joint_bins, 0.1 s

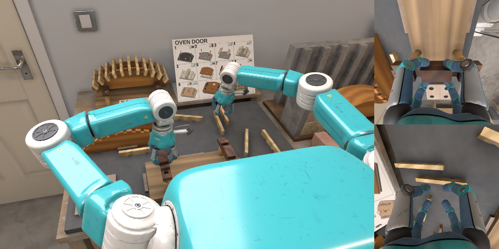R joints 94 29 -86 57 89 -73 -83, 637 -124 902, 25 -2 -97, -64 75 -18, 37, tips 0 -25 123, 25 0 123, 0 25 123, -25 0 123. L joints 77 54 -61 121 -89 97 -53, 381 177 936, 1 3 -100, -71 -70 -3, 39, tips 0 26 122, 27 0 123, 0 -26 121, -25 0 122. Torso joints 391. Base. Camera -180 244 1551, 74 -19 -64, -23 -97 3

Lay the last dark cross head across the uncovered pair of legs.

128 128 128 128 128 128 128 75 128 128 128 128 128 128 128 128 128 128 128 128 128 126 126 128 126 129 129 48 128 128 128 128 128 128 128 128 128 128 128 128 128 128 128 128
